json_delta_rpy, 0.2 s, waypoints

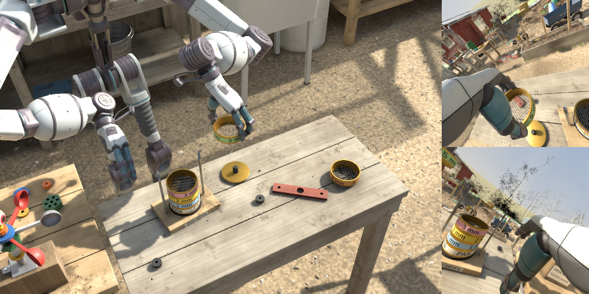R 500 -180 939, 56 -12 -82, 80 -18 58, 119, tips 21 -14 151, 33 130 154, 9 130 155. L 624 140 1061, 1 0 -100, -93 -37 -1, 95, tips 21 -2 153, 34 -117 156, 9 -118 154. Base. Camera 1568 -449 2088, -61 36 -71, 55 83 -5

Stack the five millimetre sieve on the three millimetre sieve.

{"right": {"position": {"x": 2.8, "y": -12.7, "z": -5.5}, "rotation": {"roll": -0.3, "pitch": -2.2, "yaw": -0.5}, "thumb": {"thumb_x": 0.0, "thumb_y": -0.3, "thumb_z": 0.7}, "index": {"index_x": 0.8, "index_y": -0.1, "index_z": 0.2}, "middle": {"middle_x": 0.0, "middle_y": 0.1, "middle_z": 0.0}}, "left": {"position": {"x": -0.6, "y": -56.9, "z": 5.0}, "rotation": {"roll": -0.2, "pitch": 0.1, "yaw": -6.5}, "grip": 0.67, "thumb": {"thumb_x": 0.9, "thumb_y": -30.5, "thumb_z": -1.0}, "index": {"index_x": -1.0, "index_y": 9.6, "index_z": 1.0}, "middle": {"middle_x": 0.0, "middle_y": 18.9, "middle_z": -1.0}}, "base": {"forward": -0.1, "left": 0.0, "turn_left": 0.0}}
